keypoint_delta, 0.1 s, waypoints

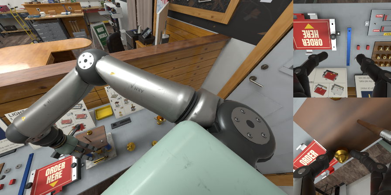R -372 590 135, 0 100 -1, 98 0 -21, 30, tips 0 -25 145, 23 103 129, 0 23 147, -23 102 129. L -673 525 -39, 0 100 0, -94 0 -34, 55, tips 0 37 144, 23 -102 129, 0 -36 147, -23 -103 129. Base. Camera 787, 0 75 66, 100 0 0

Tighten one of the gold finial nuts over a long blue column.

R500501499506499500491499502t500505500i500500500m500495500r500500500 L501500500495499499503499502t500500500i500501500m500500500r500501500 B500500500
